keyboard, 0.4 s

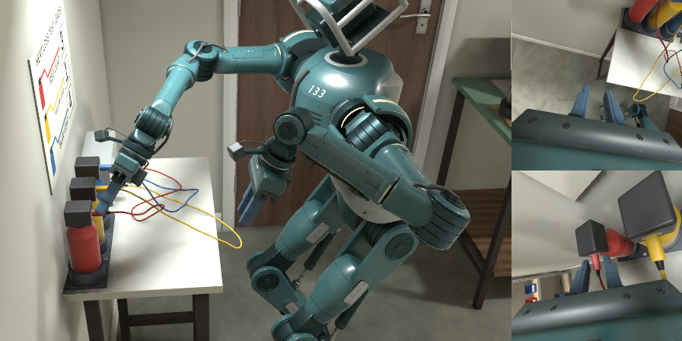R -299 784 1072, -47 69 -55, -12 57 81, 25. L 4 719 980, -40 92 -3, -11 -2 99, 27. Base. Camera 966, 2 53 84, 100 -3 0

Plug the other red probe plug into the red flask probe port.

R> d7 r8 w7 z2
